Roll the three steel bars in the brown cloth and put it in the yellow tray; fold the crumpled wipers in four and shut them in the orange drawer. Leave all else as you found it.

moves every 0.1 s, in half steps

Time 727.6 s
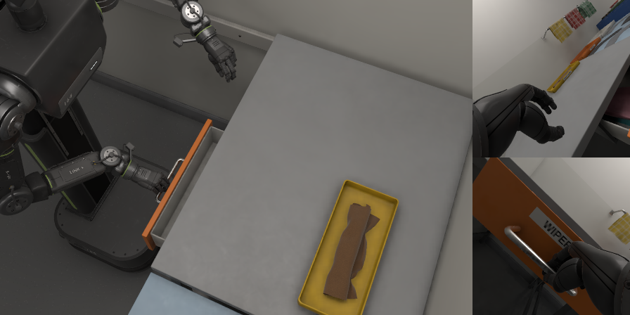C562 R442860415542590485584456470000t513536603i520542604m504536601r492536547l481535542e349803386 L491800480529590466442545568030t513482604i520439605m505439605r492466555l482468550e436734568

R551494475
R546494479498500494500e535506490
R540494480t503533478
R535494484498498494500
R531494485
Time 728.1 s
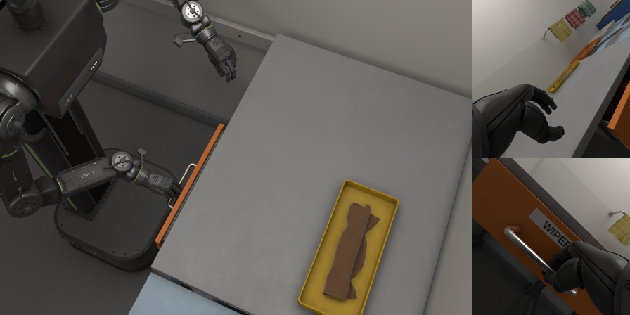C562 R453860410545588484583452471000t513536603i520542604m504536601r492536547l481535542e355804384 L491801480529590466442545568030t513482604i520439605m505439605r492466555l482468550e436734568

R529494486497500497500i495482490
R527494486497500497500
R524494489
R520494490t503534478i495481489m499489492
R516494491
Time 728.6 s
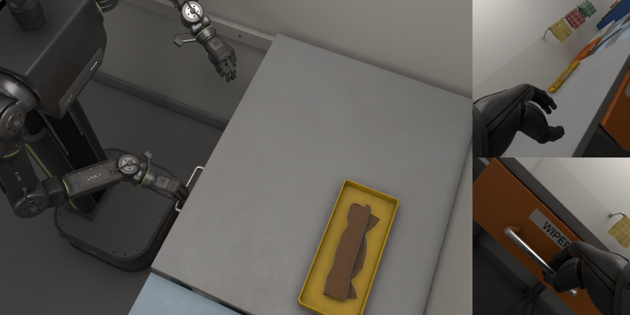C562 R458860408547586483582450471000t513536603i519542604m504536601r492536547l481535542e359805384 L491801480529590466442545568030t513482604i520439605m505439605r492466555l482468550e436734568

R514494492
R512494492
R511494495
R507494496
hold
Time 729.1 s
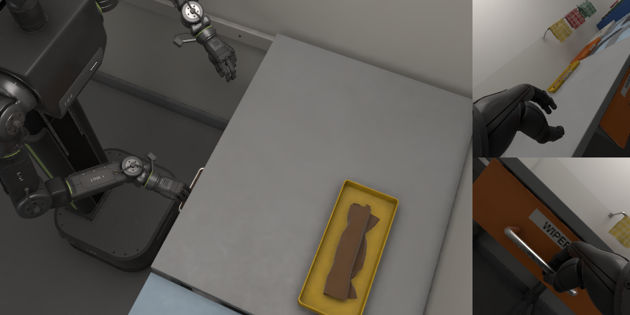C562 R461860407547586483582450471000t513536603i519542604m504536601r492536547l481535542e361805384 L491801480529590466442545568030t513482604i520439605m505439605r492466555l482468550e436734568

hold
Ri495482490 L496498501
hold
Rt502534478
hold
R499494498
R501494498
R503494497
R505494496
R505494496
